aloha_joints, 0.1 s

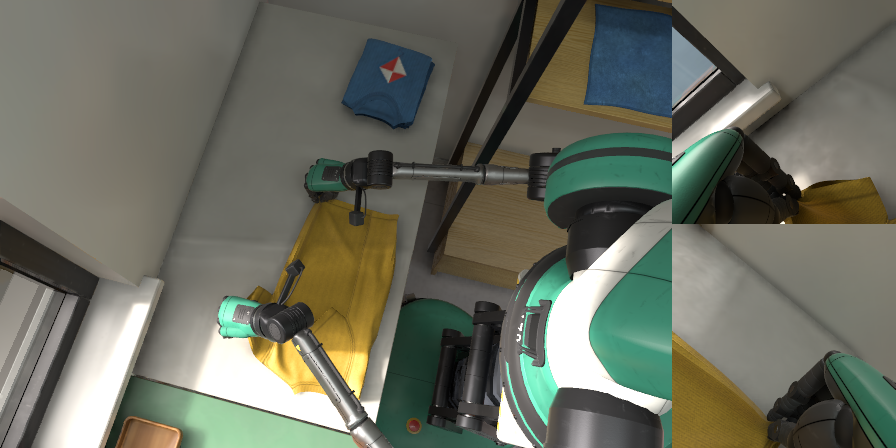R joints -5 26 -8 100 14 -49 17, 466 -279 40, 10 0 -99, 99 -2 10, 0, tips 15 40 125, 21 52 126, 3 48 125, -13 47 121, -27 50 110. L joints 30 9 -46 76 -3 -61 48, 552 22 69, 9 0 -100, -100 1 -9, 0, tips 14 -41 124, 22 -51 126, 4 -50 125, -12 -47 122, -28 -49 109. Torso joints 446. Base. Camera 319 168 1199, 8 -32 -94, -97 -24 0
[0.523, 0.156, -0.810, 1.329, -0.053, -1.061, 0.841, 0.00, 0.014, -0.041, 0.124, 0.022, -0.051, 0.126, 0.004, -0.050, 0.125, -0.012, -0.047, 0.122, -0.028, -0.049, 0.109, -0.081, 0.451, -0.138, 1.744, 0.238, -0.861, 0.290, 0.00, 0.015, 0.040, 0.125, 0.021, 0.052, 0.126, 0.003, 0.048, 0.125, -0.013, 0.047, 0.121, -0.027, 0.050, 0.110, 0.446, 0.000, 0.000, 0.000]

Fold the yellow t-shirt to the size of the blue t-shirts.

[0.522, 0.156, -0.810, 1.336, -0.054, -1.067, 0.841, 0.00, 0.022, -0.086, 0.096, 0.018, -0.023, 0.111, 0.005, -0.036, 0.117, -0.012, -0.046, 0.122, -0.027, -0.049, 0.109, -0.083, 0.451, -0.137, 1.745, 0.236, -0.857, 0.290, 0.00, 0.022, 0.087, 0.095, 0.018, 0.024, 0.111, 0.006, 0.036, 0.118, -0.013, 0.048, 0.121, -0.027, 0.049, 0.110, 0.446, 0.000, 0.000, 0.000]
